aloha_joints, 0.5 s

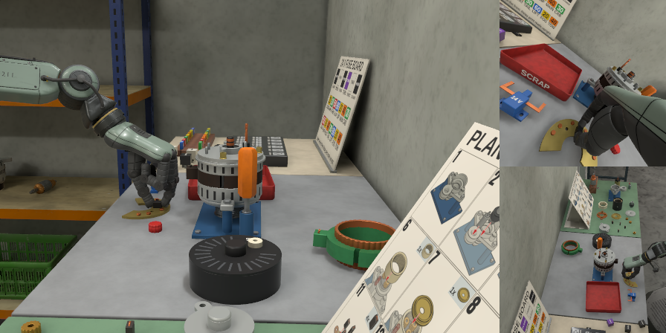R joints 2 -12 94 -26 -48 40, 496 -64 23, 6 -4 -100, 86 -51 7, 2, tips 19 41 148, 21 71 150, 8 54 76, -13 51 67. Torso joints 817. Base. Camera 238 -950 323, 45 86 -25, 89 -46 2
[0.030, -0.205, 1.642, -0.447, -0.838, 0.705, 0.02, 0.019, 0.041, 0.148, 0.021, 0.071, 0.150, 0.008, 0.054, 0.076, -0.013, 0.051, 0.067, 0.817, 0.000, 0.000, 0.000]

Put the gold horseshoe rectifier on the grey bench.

[0.031, -0.205, 1.642, -0.447, -0.840, 0.705, 0.07, 0.019, 0.036, 0.148, 0.020, 0.075, 0.150, 0.008, 0.054, 0.076, -0.013, 0.051, 0.067, 0.817, 0.000, 0.000, 0.000]
